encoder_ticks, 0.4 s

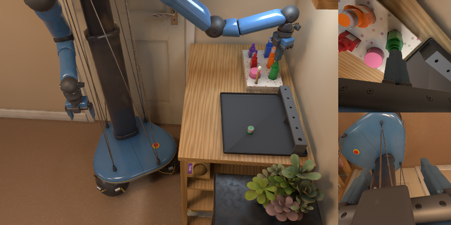R joints 8 -42 128 0 -94 12, 148 -225 807, -14 2 -99, -35 -94 3, 94. L joints 61 43 65 0 -108 -151, 369 728 980, 0 0 -100, 100 0 0, 0. Torso joints 717. Base. Camera 1224 -178 1821, -65 25 -72, 40 92 -5
2139,1570,3506,2049,977,2190,94,2738,2538,2786,2049,820,332,0,717,0,0,2048

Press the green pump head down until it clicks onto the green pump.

2124,1572,3507,2049,974,2205,94,2738,2537,2746,2049,857,332,0,717,0,0,2048
